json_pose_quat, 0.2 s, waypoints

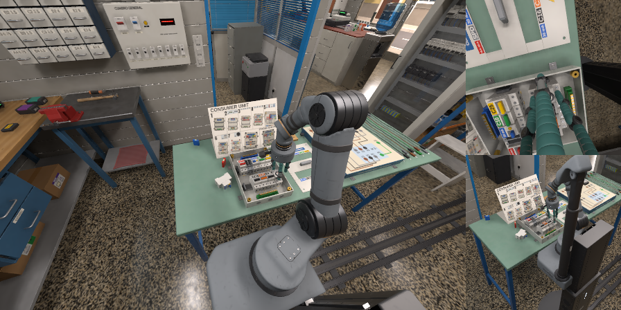R 406 -229 82, 0 -15 -99, -88 -47 7, 53. Base. Camera 16 145 735, 65 -21 -73, -30 -95 0
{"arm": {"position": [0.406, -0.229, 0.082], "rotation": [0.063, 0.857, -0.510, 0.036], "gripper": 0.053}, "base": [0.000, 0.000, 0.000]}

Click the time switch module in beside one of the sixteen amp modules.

{"arm": {"position": [0.406, -0.229, 0.076], "rotation": [0.063, 0.857, -0.510, 0.035], "gripper": 0.044}}
